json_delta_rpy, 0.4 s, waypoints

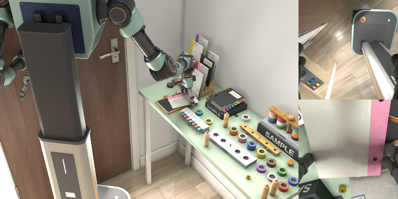R 416 -494 32, 7 -9 -99, 90 43 3, 103, tips 0 -61 145, 12 60 147, -12 60 147. L 140 242 139, -1 1 -100, -2 -100 -1, 126, tips 0 75 145, 12 -74 147, -12 -74 147. Base. Camera -1242 -590 1206, 80 15 -58, 17 -98 -2

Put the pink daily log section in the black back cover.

{"right": {"position": {"x": 0.0, "y": -0.1, "z": 0.1}, "grip": 0.73, "thumb": {"thumb_x": 0.0, "thumb_y": 7.4, "thumb_z": 1.9}, "index": {"index_x": 0.0, "index_y": -9.1, "index_z": 0.9}, "middle": {"middle_x": 0.0, "middle_y": -9.1, "middle_z": 0.9}}, "left": {"position": {"x": -0.1, "y": 0.0, "z": 0.0}}, "base": {"forward": 0.1, "left": -0.3, "turn_left": 0.0}}
